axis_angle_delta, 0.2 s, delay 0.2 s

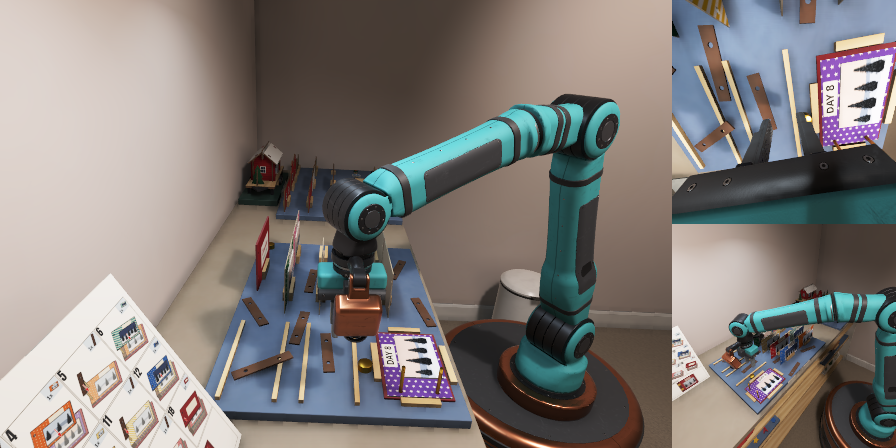R 364 -644 80, 0 0 -100, 2 100 0, 34. Base. Camera 969 -741 532, -92 10 -38, 9 99 5

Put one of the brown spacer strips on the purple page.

position: -1.5 -3.2 -1.8; rotation: -0.24 0.05 0.97 1.1
base: 0.0 0.0 0.0
